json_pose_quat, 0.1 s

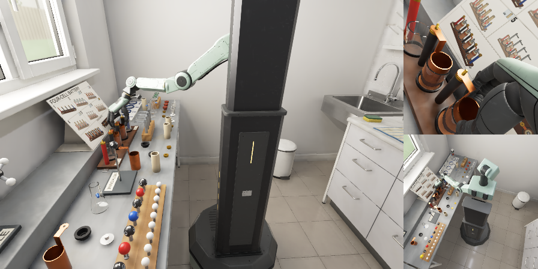R 260 687 111, -1 -1 -100, -53 85 0, 41, tips 20 27 149, 31 86 150, 8 87 150, -13 51 68. Base. Camera -970 289 627, 90 -7 -44, -8 -100 1
{"arm": {"position": [0.260, 0.687, 0.111], "rotation": [0.004, 0.275, -0.962, 0.003], "gripper": 0.041, "thumb": [0.020, 0.027, 0.149], "index": [0.031, 0.086, 0.150], "middle": [0.008, 0.087, 0.150], "ring": [-0.013, 0.051, 0.068]}, "base": [0.000, 0.000, 0.000]}

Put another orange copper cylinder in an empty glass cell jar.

{"arm": {"position": [0.260, 0.687, 0.110], "rotation": [0.004, 0.275, -0.962, 0.004], "gripper": 0.040, "thumb": [0.021, 0.027, 0.149], "index": [0.031, 0.087, 0.150]}}
